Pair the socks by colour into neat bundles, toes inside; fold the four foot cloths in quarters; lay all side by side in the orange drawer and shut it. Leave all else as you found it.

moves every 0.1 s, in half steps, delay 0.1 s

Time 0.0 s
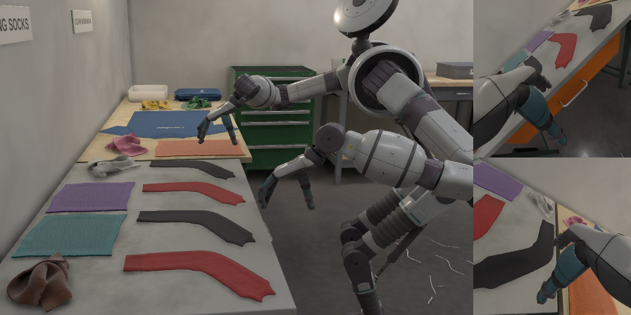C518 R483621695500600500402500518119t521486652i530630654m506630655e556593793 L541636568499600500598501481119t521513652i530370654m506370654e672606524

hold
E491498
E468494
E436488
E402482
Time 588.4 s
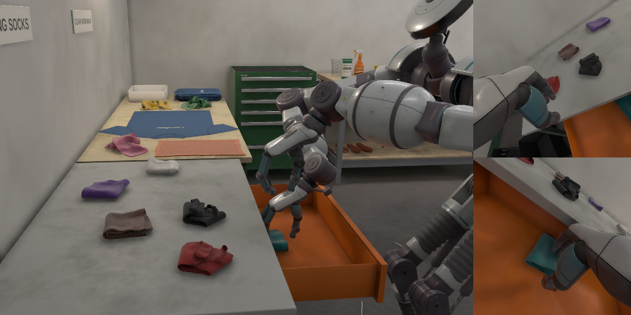C518 R540670588492600499401492488067t521514653i530602655m505603655e560586703 L531604523500600500598500519034t521469653i530415654m506415655e636551443

R525462509m500499500e498482512
R529458512e498482514
R524454513e500480516
R516450516e502474518
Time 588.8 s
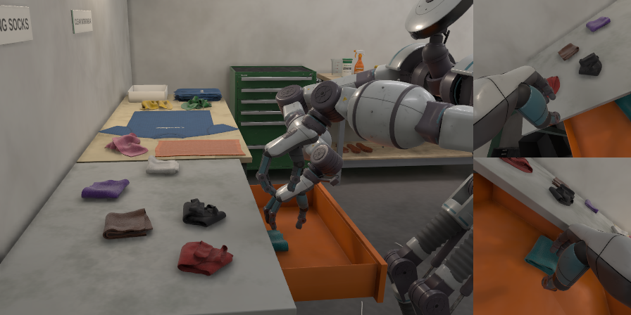C518 R545662590492600498401492488067t521514653i530601655m506602655e560582706 L531604523500600500598500519034t521469653i530415654m506415655e636551443

R505444521e501464524
R497438526e504458533
R492432533e509454541
R489430541e514450548
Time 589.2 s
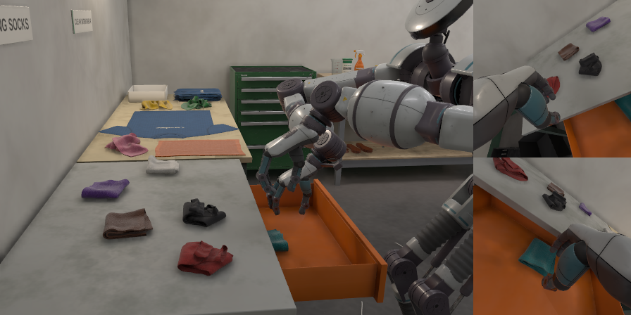C518 R546649595492600499401492488067t521514653i530601655m506602655e561573713 L531604523500600500598500519034t521469653i530415654m506415655e636551443

R486436545e519454553
R484444548e525458556
R479456550e529464556
R473468549e531470557
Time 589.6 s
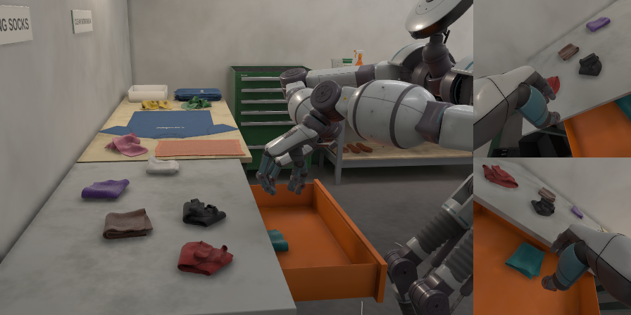C518 R543636605492600499401492488067t521514653i530601655m506602655e566564725 L531604523500600500598500519034t521469653i530415654m506415655e636551443

R463476552e535474557
R452478556500500500500e539476556
R440478559e540474552
R432480560e540474552
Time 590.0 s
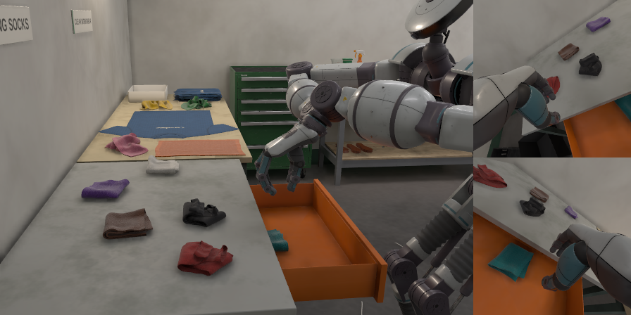C518 R534630617492600499401492488067t521514653i530601655m506602655e574559737 L531604523500600500598500519034t521469653i530415654m506415655e636551442

R423480563500500502500e540480548
R417484564e535482539
R413486563
R409486563
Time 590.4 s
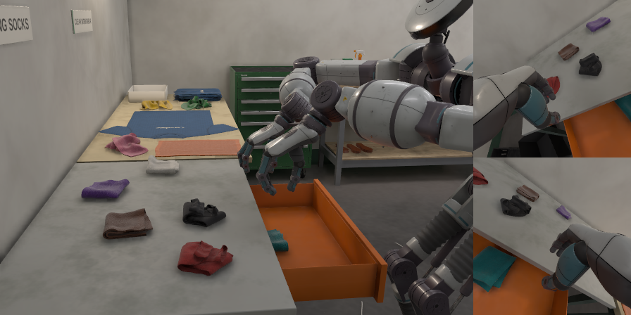C518 R517626630492600499401492487067t521514653i530601655m506602655e582555745 L531604523500600500598500519034t521469653i530415654m506415655e636551442

R409488563500500502500
R409492561e513490512
R412494559e507488507
R416494556e505494505
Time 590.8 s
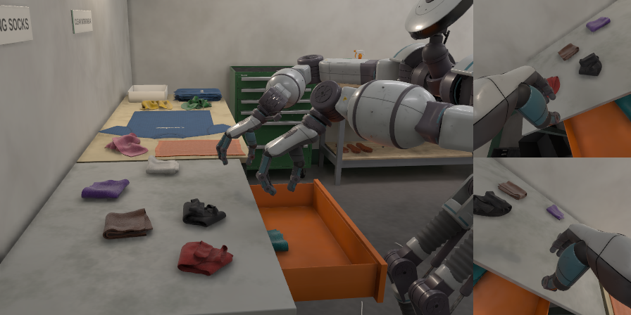C518 R498624643492600499401491487067t521514653i530601655m506602655e585553748 L531604523500600500598500519034t521469653i530415654m506415655e636551443

R423500552e500498500
R425502551e496496497
R427502549e495500495
R427498547e493500493
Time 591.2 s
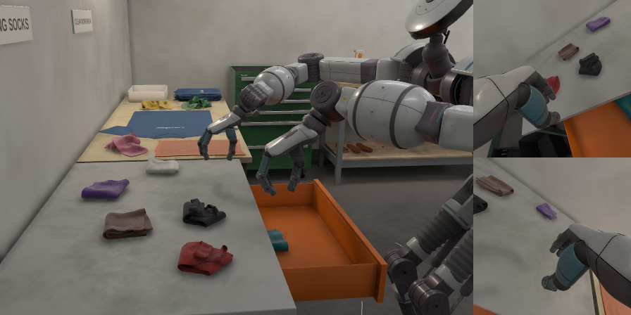C518 R481624655492600499401492487067t521514653i530601655m506602655e584552747 L531604523500600500598500519034t521469653i530415654m506415655e636551443

R429502547e487500488
R429506547e487502488
R428504545e484502484
R428506543e482502482
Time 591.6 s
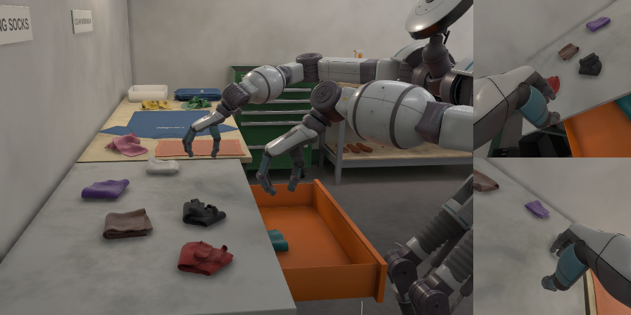C518 R465624665492600499401491487067t521514653i530601655m506602655e581552744 L531604523500600500598500519034t521469653i530415654m506415655e636551443

R430508541e479504477
R430512541e477508475
R428510539e474508470
R437516538e476510471
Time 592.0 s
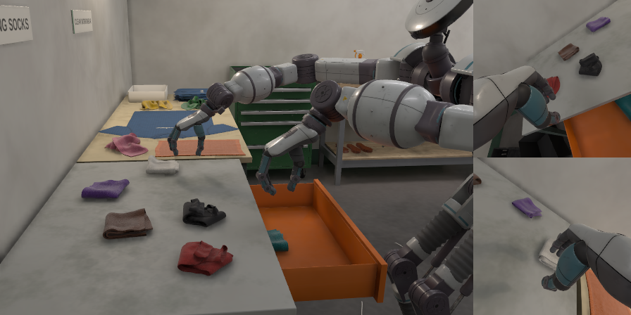C518 R449626674492600498401491487067t521515653i530601655m506602655e575553738 L531604523500600500598500519034t521469653i530415654m506415655e636551443

R459506523
hold
hold
hold
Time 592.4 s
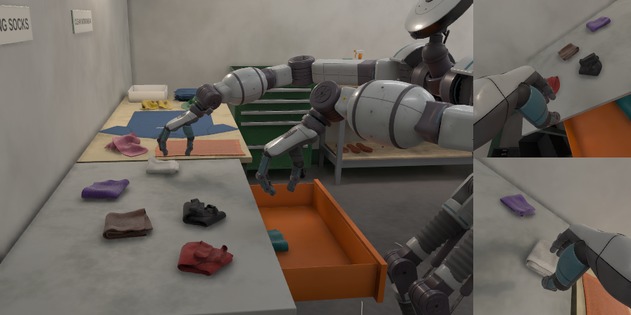C518 R442627678491600499401491487067t521515653i530601655m506602655e573554735 L531604523500600500598500519034t521469653i530415654m506415655e636551443

R500500500
hold
R494510499
R488526498500500502500
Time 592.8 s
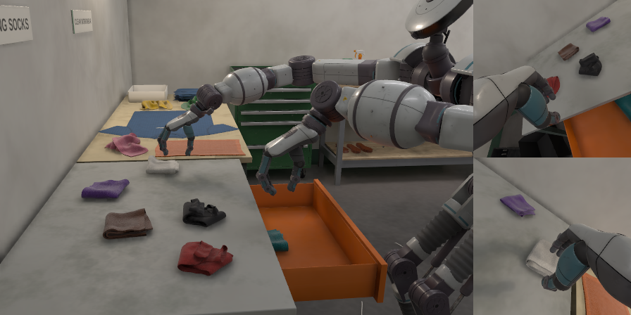C518 R442628678491600499401491488067t521515653i530601655m506602655e573554735 L531604523500600500598500519034t521469653i530415654m506415655e636551443

R484538498
R486538498
R490530497
R496524499
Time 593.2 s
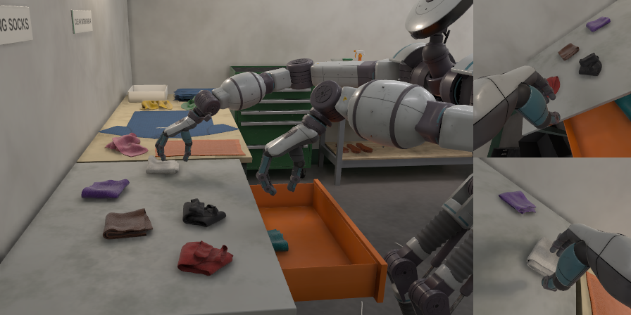C518 R439635678490600498401490487067t521515653i530601655m506602655e571558732 L531604523500600500598500519034t521469653i530415654m506415655e636551443

R500522500
R500518500
R500516500e498500498
R500512500
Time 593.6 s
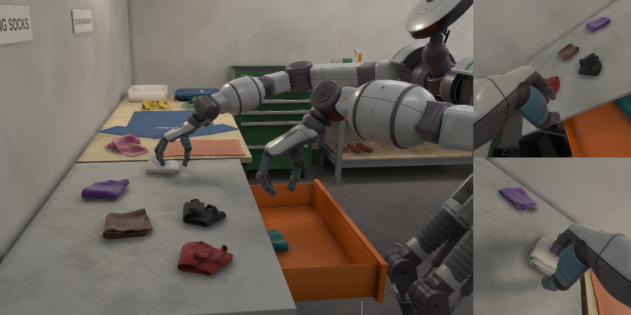C518 R439639678490599499401490488067t521515653i530601655m506602655e570560731 L531604523500600500598500519034t521469653i530415654m506415655e636551443

R500508500
hold
hold
Ri499500500
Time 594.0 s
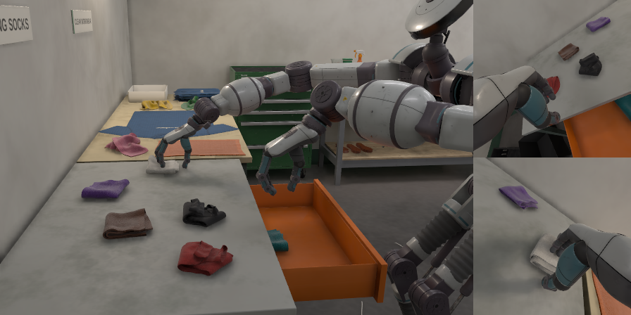C518 R439640678490599499401490488067t521515653i530601655m506601655e570560731 L531604523500600500598500519034t521469653i530415654m506415655e636551443

hold
hold
R498504500501500496500m501500500
hold
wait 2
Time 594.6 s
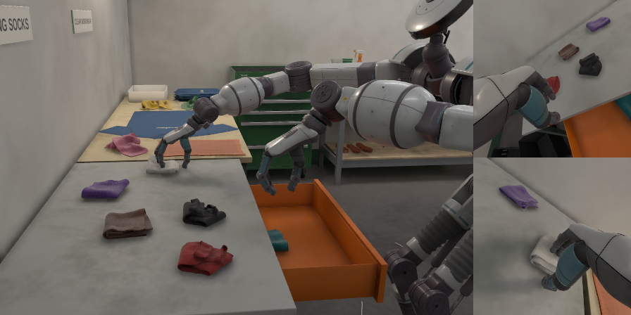C518 R439640678491600499401491487066t521515653i529601655m506601654e569560731 L531604523500600500598500519034t521469653i530415654m506415655e636551443

hold
R509502495i501500500
R517502490
R522502487
R524502483m500499500
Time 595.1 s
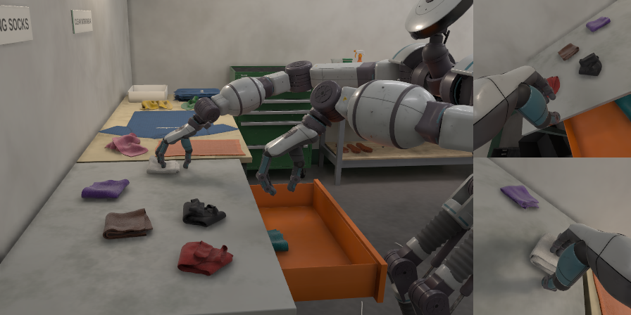C518 R441640676491600499401491488067t521515653i530602655m506602654e571560732 L531604523500600500598500519034t521469653i530415654m506415655e636551443

R527504481
R529504478i500499500m499499500
R532502472
R536502468e507494509
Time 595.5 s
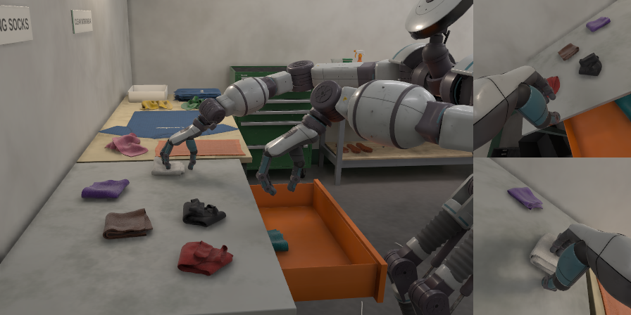C518 R447640672491600499401491488067t521515653i530602655m506602654e573560735 L531604523500600500598500519034t521469653i530415654m506415655e636551443

R539502465e507492509
R541502461
R544504457
R546502456i500499500
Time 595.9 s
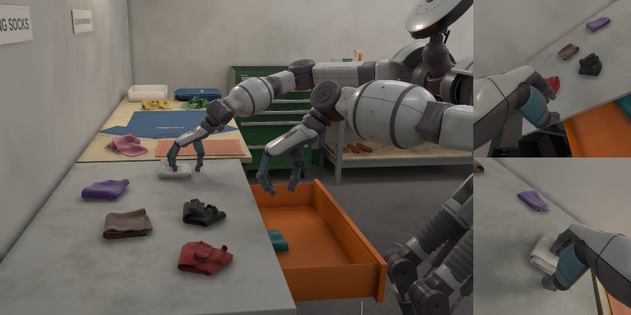C518 R455640664491600499401491488067t521515653i530601655m505601654e575559737 L531604523500600500598500519034t521469653i530415654m506415655e636551443

R547502452m501499500
R549502450e502498502
R549504450e500498500
R549502452
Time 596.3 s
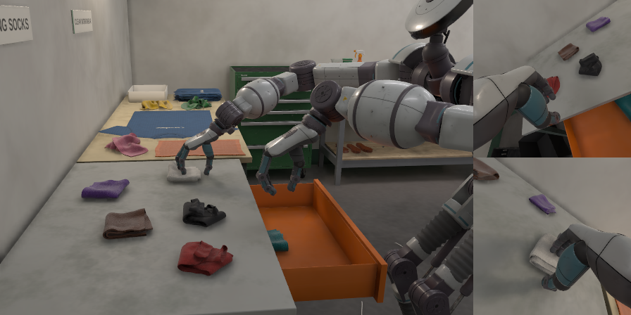C518 R465640654491600499401491488066t521515653i530601655m506601654e575559738 L531604523500600500598500519034t521469653i530415654m506415655e636551443

R548502454i499499500
R550502454
R550502456m500499500e498502498
R548502460e496496497
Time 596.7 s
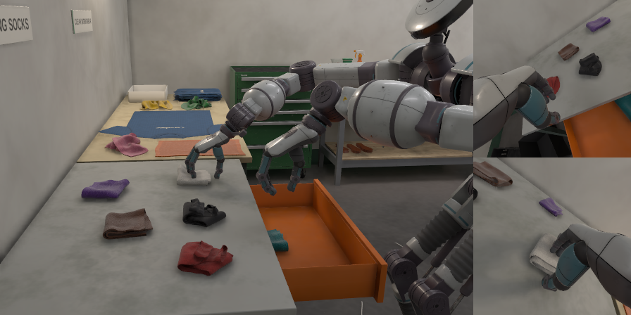C518 R475640645491600499401491488066t521515653i529601655m506601654e575560738 L531604523500600500598500519034t521469653i530415654m506415655e636551443

R545502464
R543502467i501499500
R542502471
R542502475
